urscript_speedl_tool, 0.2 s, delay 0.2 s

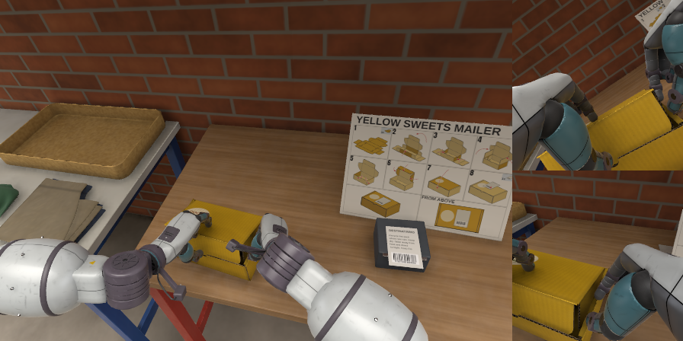R -93 738 478, -44 88 18, 33 -3 94, 11, tips 22 36 153, 23 81 155, 9 55 93. L -228 712 499, 16 89 43, -32 45 -83, 36, tips 22 -20 153, 21 -98 154, 8 -54 93. Base. Camera 835, -9 69 71, 99 12 0

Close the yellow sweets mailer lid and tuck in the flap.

speedl(in_tool([0.000, 0.000, 0.000, 0.00, 0.00, 0.00]), a=5) # right
rq_move(230) # right
set_thumb([0.000, 0.000, 0.000]) # right
set_index([0.000, 0.000, 0.000]) # right
set_middle([0.000, 0.000, 0.000]) # right
speedl(in_tool([0.000, 0.035, -0.001, 0.00, 0.00, 0.00]), a=5) # left
rq_move(146) # left
set_thumb([0.000, 0.030, -0.001]) # left
set_index([-0.001, -0.039, 0.000]) # left
set_middle([0.000, 0.000, 0.000]) # left
set_base([0.000, 0.000, 0.00])
